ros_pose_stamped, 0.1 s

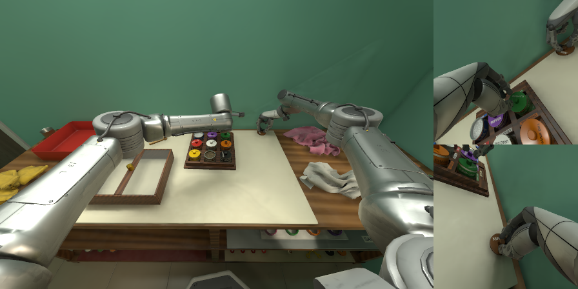R 811 -407 36, 4 4 -100, 69 72 6, 11, tips 16 37 134, 26 64 136, 7 63 135, -11 44 71. L 760 -154 109, 6 -2 -100, -97 22 -6, 11, tips 16 -37 133, 27 -63 135, 6 -65 135, -11 -47 60. Base. Camera 139 -16 565, 74 -12 -67, -16 -99 0
right_pose: {position: {x: 0.8108, y: -0.4075, z: 0.0359}, orientation: {x: 0.371, y: 0.928, z: 0.027, w: 0.009}}
right_gripper: {position: 0.0105}
right_thumb: {thumb_x: 0.0163, thumb_y: 0.0368, thumb_z: 0.1343}
right_index: {index_x: 0.0258, index_y: 0.0643, index_z: 0.1359}
right_middle: {middle_x: 0.0067, middle_y: 0.0628, middle_z: 0.1351}
right_ring: {ring_x: -0.0107, ring_y: 0.0435, ring_z: 0.0712}
left_pose: {position: {x: 0.7597, y: -0.1544, z: 0.1086}, orientation: {x: -0.625, y: 0.780, z: -0.026, w: 0.018}}
left_gripper: {position: 0.0107}
left_thumb: {thumb_x: 0.0164, thumb_y: -0.0372, thumb_z: 0.1331}
left_index: {index_x: 0.0266, index_y: -0.0630, index_z: 0.1353}
left_middle: {middle_x: 0.0062, middle_y: -0.0651, middle_z: 0.1349}
left_ring: {ring_x: -0.0108, ring_y: -0.0470, ring_z: 0.0603}
base: {forward: 0.0000, left: 0.0000, turn_left: 0.000}

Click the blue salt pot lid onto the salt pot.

right_pose: {position: {x: 0.8108, y: -0.4070, z: 0.0320}, orientation: {x: 0.371, y: 0.928, z: 0.027, w: 0.009}}
right_gripper: {position: 0.0000}
right_thumb: {thumb_x: 0.0173, thumb_y: 0.0478, thumb_z: 0.1313}
right_index: {index_x: 0.0248, index_y: 0.0593, index_z: 0.1339}
right_middle: {middle_x: 0.0067, middle_y: 0.0578, middle_z: 0.1331}
right_ring: {ring_x: -0.0107, ring_y: 0.0435, ring_z: 0.0682}
left_pose: {position: {x: 0.7757, y: -0.1072, z: 0.1194}, orientation: {x: -0.645, y: 0.764, z: -0.025, w: 0.019}}
left_gripper: {position: 0.0307}
left_thumb: {thumb_x: 0.0144, thumb_y: -0.0262, thumb_z: 0.1341}
left_index: {index_x: 0.0256, index_y: -0.0750, index_z: 0.1353}
left_middle: {middle_x: 0.0062, middle_y: -0.0751, middle_z: 0.1349}
left_ring: {ring_x: -0.0108, ring_y: -0.0460, ring_z: 0.0653}
